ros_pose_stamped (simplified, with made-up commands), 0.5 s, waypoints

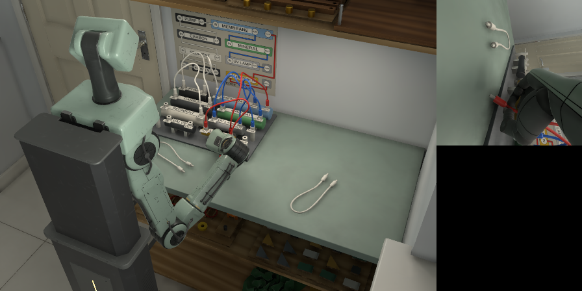R 589 -18 36, 71 -1 -71, 13 98 12, 0, tips 23 43 129, 25 68 131, 8 52 89, -13 48 80. Base. Camera -666 -654 1249, 67 36 -65, 44 -90 -4
pose: {position: {x: 0.5886, y: -0.0177, z: 0.0361}, orientation: {x: 0.084, y: 0.920, z: 0.031, w: 0.381}}
gripper: {position: 0.0000}
thumb: {thumb_x: 0.0226, thumb_y: 0.0426, thumb_z: 0.1290}
index: {index_x: 0.0249, index_y: 0.0676, index_z: 0.1306}
middle: {middle_x: 0.0080, middle_y: 0.0522, middle_z: 0.0891}
ring: {ring_x: -0.0134, ring_y: 0.0484, ring_z: 0.0795}
base: {forward: 0.0000, left: 0.0000, turn_left: 0.000}

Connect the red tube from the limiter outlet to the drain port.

pose: {position: {x: 0.5862, y: -0.0178, z: 0.0477}, orientation: {x: 0.084, y: 0.920, z: 0.031, w: 0.381}}
thumb: {thumb_x: 0.0233, thumb_y: 0.0541, thumb_z: 0.1241}
index: {index_x: 0.0266, index_y: 0.0563, index_z: 0.1258}
middle: {middle_x: 0.0082, middle_y: 0.0523, middle_z: 0.0884}
ring: {ring_x: -0.0134, ring_y: 0.0484, ring_z: 0.0781}
base: {forward: 0.0000, left: 0.0000, turn_left: -0.001}
